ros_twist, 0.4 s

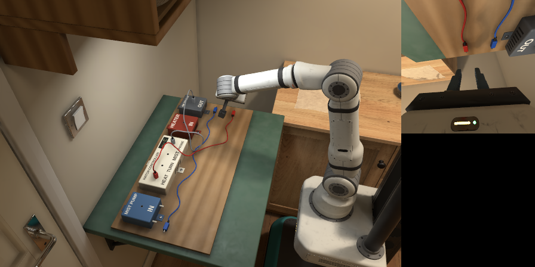R 503 -217 102, 2 -66 -75, 100 -3 5, 32. Camera 285 866 990, 23 -68 -70, -96 -29 -3

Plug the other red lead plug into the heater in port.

twist: {linear: {x: -0.001, y: 0.000, z: -0.065}, angular: {x: -0.02, y: 0.12, z: 0.07}}
gripper: {position: 0.032}
